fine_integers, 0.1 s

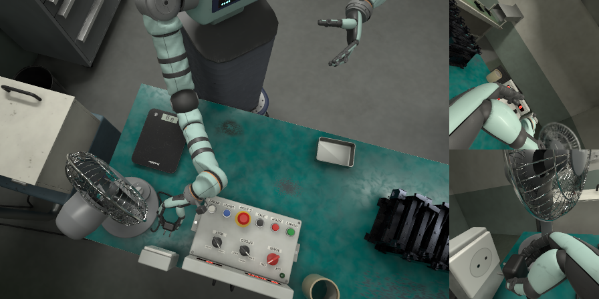R 582 -510 114, 57 -56 -60, -71 -71 -2, 30, tips 13 17 104, 18 59 105, 3 59 105. L 417 65 429, -11 -99 11, -94 14 30, 81, tips 13 10 103, 18 -89 104, 3 -89 105. Camera 693 -367 1082, -24 12 -96, 48 88 -1
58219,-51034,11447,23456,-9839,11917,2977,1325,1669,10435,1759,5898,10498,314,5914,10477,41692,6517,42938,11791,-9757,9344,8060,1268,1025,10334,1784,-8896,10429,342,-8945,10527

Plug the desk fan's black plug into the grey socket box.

58657,-51379,11451,23354,-9751,11975,1491,1499,4853,9248,1697,3822,9792,362,4814,10108,41710,6508,42937,11785,-9764,9349,8060,1268,1025,10334,1784,-8896,10429,342,-8945,10527
